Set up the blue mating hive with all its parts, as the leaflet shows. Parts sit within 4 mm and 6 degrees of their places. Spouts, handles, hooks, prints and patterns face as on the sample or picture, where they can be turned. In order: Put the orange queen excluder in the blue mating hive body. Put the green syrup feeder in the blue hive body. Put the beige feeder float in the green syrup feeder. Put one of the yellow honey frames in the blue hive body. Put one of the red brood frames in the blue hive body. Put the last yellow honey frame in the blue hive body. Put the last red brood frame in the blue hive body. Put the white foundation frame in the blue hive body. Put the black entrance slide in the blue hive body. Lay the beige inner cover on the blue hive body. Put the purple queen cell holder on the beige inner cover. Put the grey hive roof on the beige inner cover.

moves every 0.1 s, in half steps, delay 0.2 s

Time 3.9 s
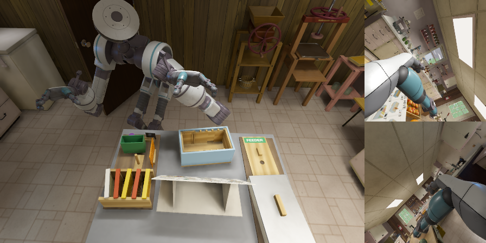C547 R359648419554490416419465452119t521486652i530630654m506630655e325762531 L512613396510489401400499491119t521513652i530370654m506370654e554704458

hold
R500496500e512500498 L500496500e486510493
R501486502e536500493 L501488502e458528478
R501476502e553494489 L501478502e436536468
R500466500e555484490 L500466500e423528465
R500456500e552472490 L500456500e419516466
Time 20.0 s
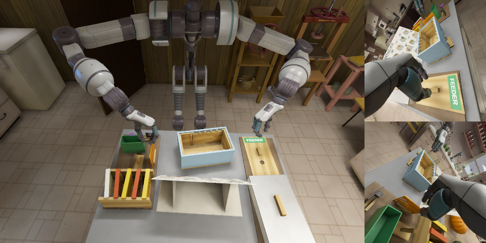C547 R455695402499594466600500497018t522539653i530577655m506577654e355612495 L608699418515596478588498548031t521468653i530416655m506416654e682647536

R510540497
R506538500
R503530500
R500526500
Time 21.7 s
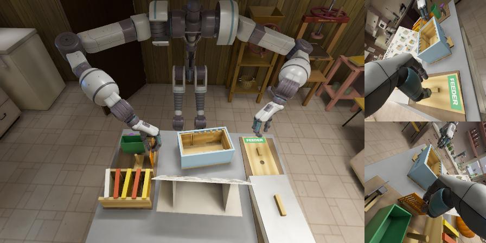C547 R458711401499594466600501498000t523549653i530568653m506569654e358616489 L608699418514597478588498548031t521468653i530416655m506416654e682647536

Rm501492496
Rm501492496
hold
hold
R500490500
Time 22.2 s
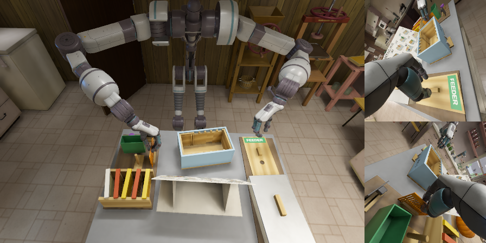C547 R458711401499594466600501499000t523549653i530568652m506567654e358616489 L608699418514597478588498548031t521468653i530416655m506416654e682647536

R500476500
R500454500e495480507
R500434503e493472511
R501414502e492470515
R506402500500498500500e493472514
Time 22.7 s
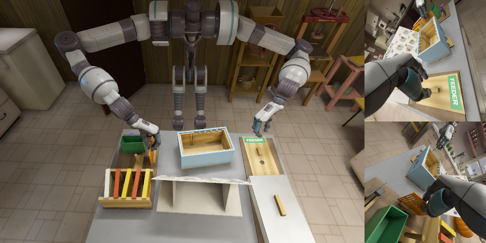C547 R458706401499594466600500499000t523549653i530568652m506567654e357614490 L608699418514597478588498548031t521468653i530416655m506416654e682647536

R523404502e502470499
R544414502501496502500e510468481
R572440505501494502500e522474458
R592464506501494502500e532480444
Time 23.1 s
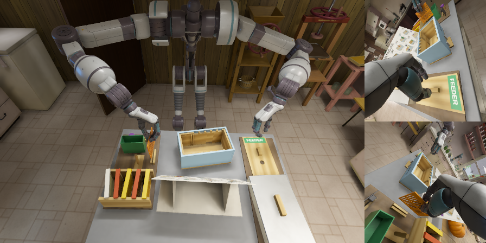C547 R461684401499594465600501500000t523549653i531568652m506567653e357606491 L608699418515596478588498548031t521468653i530416655m506416654e682647536

R603480507500492500500e541482434
R605486506500492500500e547482429
R603498510501492502500e553488426
R604492509500492500500e555486429
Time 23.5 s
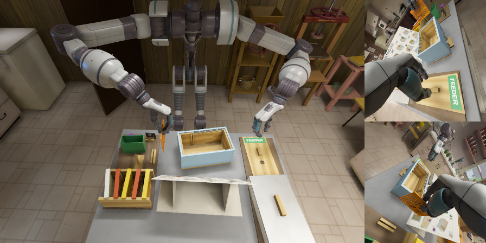C547 R481676403500594466600502505000t523549653i531568652m506567653e365602477 L608699418515596478588498548031t521468653i530416655m506416654e682647536

R604490509499492498500e560484431
R600500510500492500500e561490433
R590504507498492501500e557494441
R573518506e551502452
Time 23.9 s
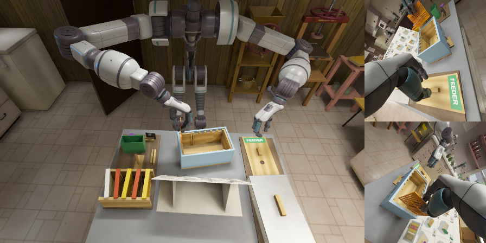C547 R500676405501594466600502510000t523549653i531568652m506567653e375600466 L608699418515597478588497548031t521468653i530416655m506416654e682647536

R542526503e531510471
R514522501499498498500e514510488
R501514502
R498508501
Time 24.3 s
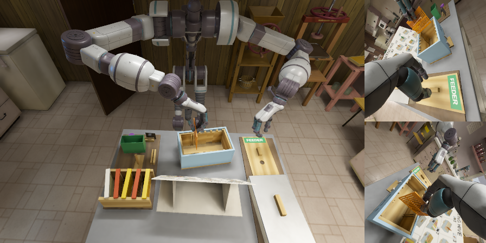C547 R516679406501594466599504513000t523549653i531568652m506567653e386600455 L608699418514597478588498548031t521468653i530416655m506416654e682647536

hold
hold
hold
hold
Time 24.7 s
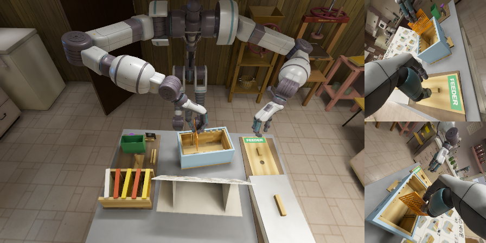C547 R516680406502594465599503514000t523549653i531568652m506567653e386601455 L608699418515596478588498548031t521468653i530416655m506416654e682647536

hold
R498504501501496502500
R498508501501494504500
R498514501502492506500
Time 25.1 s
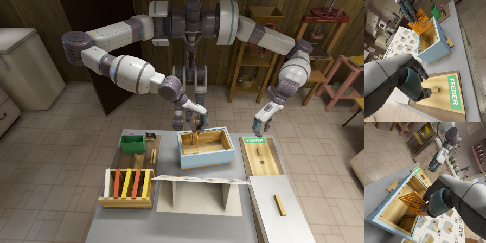C547 R516681406502594466599503515000t523549653i531568652m506567653e386601455 L608699418514596478588498548031t521468653i530416655m506416654e682647536

R498520501502492506500
R500524500
R500522500498498501500
R500518500
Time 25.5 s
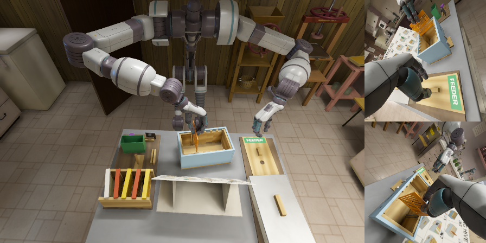C547 R515684407500594467598507520000t523549653i531568652m506567653e388602454 L608699418514597478588498548031t521468653i530416655m506416654e682647536

R500512500
R500508500
hold
hold
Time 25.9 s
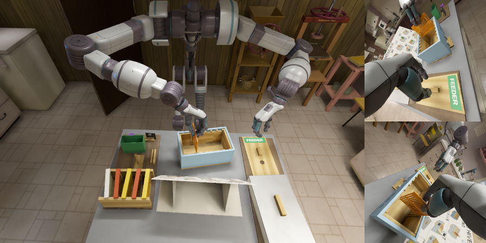C547 R515688406500594466598507520000t523549653i531568652m506567653e388604453 L608699418514597478588498548031t521468653i530416655m506416654e682647536

hold
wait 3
R500510500
R500522500
R499542498e508514494
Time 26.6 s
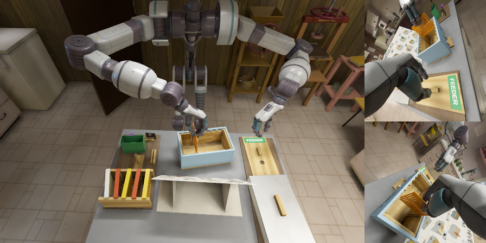C547 R515688406500594466598507520000t523549653i531568652m506567653e388604453 L608699418514597478588498548031t521468653i530416655m506416654e682647536

R500554497
R502564499
R500564500
R500556500e508522494
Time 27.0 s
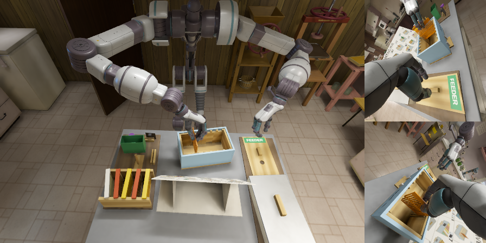C547 R515699406500594466598507520000t523549653i531568652m506567653e390609452 L608699418514597478588498548031t521468653i530416655m506416654e682647536

R500544500e512516492
R500530500e509514495
R500520500e502510499
Re502508499
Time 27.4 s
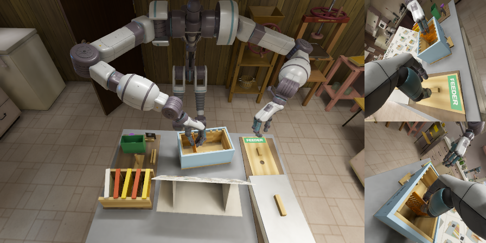C547 R515709406500594466598507520000t523549653i531568652m506567653e392614450 L608699418515596478588498548031t521468653i530416655m506416654e682646536

hold
hold
R500500500
Rt500510497i500494497m500499499
R500500500501500502500t500503499i500498499m500499500
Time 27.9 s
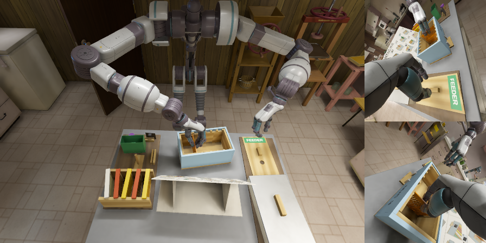C547 R515710406500594466598507520000t523549653i531568652m506567653e392615450 L608699418514597478588498548031t521468653i530416655m506416654e682647536

Rt500499500i499500500m500500499
Ri499500500m500500499
Rt500499500i500501500m500501500
R500490500t500499500m500501500
R500476500t500497500i501503500m500503500
R500452500t499493500i500507501m500507501
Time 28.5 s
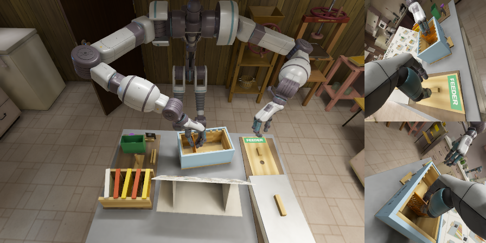C547 R515710406500594467598507520002t523547653i530570653m506569653e392614450 L608699418514597478588498548031t521468653i530416655m506416654e682647536

R497436500500502500500i500508501m500507501
R483426501500510500500t499495500i499505501m500505501e477458519
R464428504499518498500e466456531
R447452503499528498500m500501500
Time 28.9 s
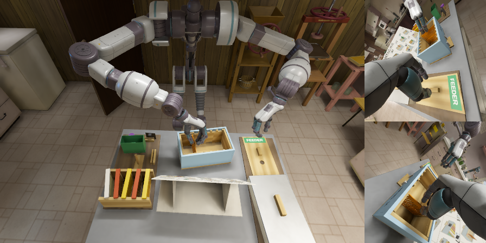C547 R515699406499594467598507519016t522540653i531577654m506575654e389608453 L608699418514597478588498548031t521468653i530416655m506416654e682647536

R439486505500534497500i500499500
R436502502500536497500
R438504501500536500500
R439504502500538500500
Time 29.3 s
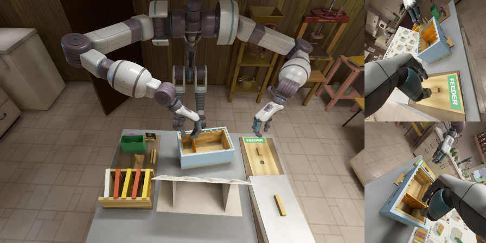C547 R505691407494594466600506501018t522539653i530578654m506577654e381605459 L608699419514597478588498548031t521468653i530416655m506416654e682647536

R442504502499538498500
R443506504499536498500e462514542
R442504502499536498500e470510539
R442506502500536500500
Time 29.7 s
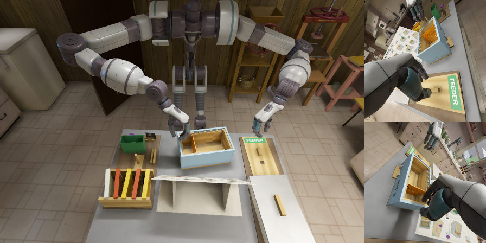C547 R490692407486594469595505470018t522539653i530577654m506577654e370609471 L608699418514597478588498548031t521468653i530416655m506416654e682647536

R443506501500538500500
R444506503499538498500
R443504501499536498500
R443504501499536498500
